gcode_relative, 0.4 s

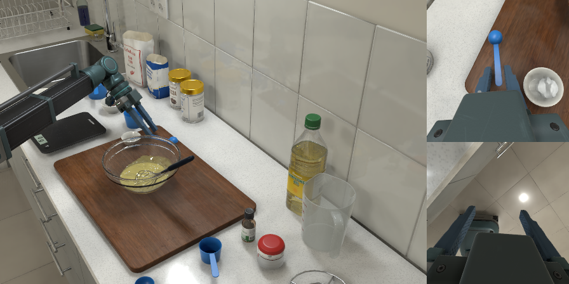R 732 -198 895, -1 0 -100, -3 -100 0, 80. L 365 807 951, 62 -17 -76, -26 -97 0, 22. Camera 835 -404 1748, -18 82 -55, 98 21 -1

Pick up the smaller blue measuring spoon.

T1 G91 G1 X-0.3 Y0.0 Z-6.5
T2 G91 G1 X0.4 Y0.5 Z-5.7
